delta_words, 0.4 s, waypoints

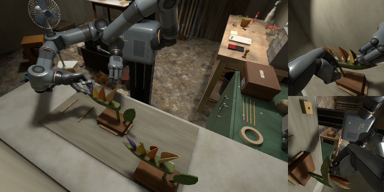R -242 494 513, 78 50 -39, 46 -3 89, 4, tips 17 35 124, 24 55 125, 6 57 124, -14 43 56. L -146 474 564, -12 87 -47, -30 42 86, 15, tips 17 -31 123, 25 -62 125, 6 -62 124, -13 -40 67. Base. Camera 691, 3 71 70, 100 -4 0

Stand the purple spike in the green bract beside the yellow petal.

R right 0 tipaway 0 close 1t499499500i500500500m500500500r500500500 L right 0 open 23t500512500i501488499m500488500r500500500 B500500500
